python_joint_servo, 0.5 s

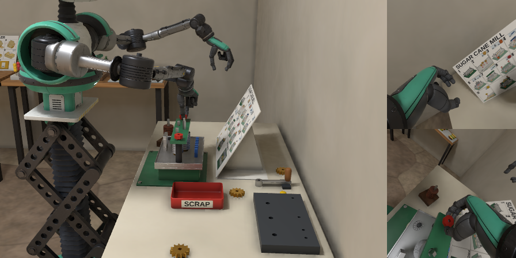R joints 85 18 -98 91 94 -44 -17, 415 124 185, -1 0 -100, 7 100 0, 22, tips 13 23 124, 24 61 126, 6 60 125, -10 42 56, -22 42 51. L joints 66 64 -48 96 65 -75 24, 561 350 336, 0 0 -100, -100 1 0, 38, tips 16 -20 124, 24 -73 126, 6 -73 125, -10 -40 66, -22 -40 59. Torso joints 338. Base. Camera 538 -1520 692, -5 94 -33, 100 5 0
right.servo_j([1.486, 0.313, -1.709, 1.585, 1.636, -0.771, -0.302])
right.gripper.move(0.022)
right.move_thumb(0.013, 0.023, 0.124)
right.move_index(0.024, 0.061, 0.126)
right.move_middle(0.006, 0.060, 0.125)
right.move_ring(-0.010, 0.042, 0.056)
right.move_little(-0.022, 0.042, 0.051)
left.servo_j([1.148, 1.122, -0.837, 1.667, 1.136, -1.302, 0.424])
left.gripper.move(0.038)
left.move_thumb(0.016, -0.020, 0.124)
left.move_index(0.024, -0.073, 0.126)
left.move_middle(0.006, -0.073, 0.125)
left.move_ring(-0.010, -0.040, 0.066)
left.move_little(-0.022, -0.040, 0.059)
torso.move(0.338)
base.move(0.000, 0.000, 0.000)

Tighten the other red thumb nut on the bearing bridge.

right.servo_j([1.438, 0.289, -1.696, 1.818, 0.801, -1.092, 1.106])
right.gripper.move(0.007)
right.move_thumb(0.018, 0.040, 0.120)
right.move_index(0.022, 0.049, 0.122)
right.move_middle(0.006, 0.053, 0.122)
right.move_ring(-0.010, 0.043, 0.056)
right.move_little(-0.021, 0.041, 0.051)
left.servo_j([1.146, 1.124, -0.837, 1.671, 1.136, -1.301, 0.426])
left.move_thumb(0.015, -0.020, 0.124)
left.move_little(-0.021, -0.040, 0.059)
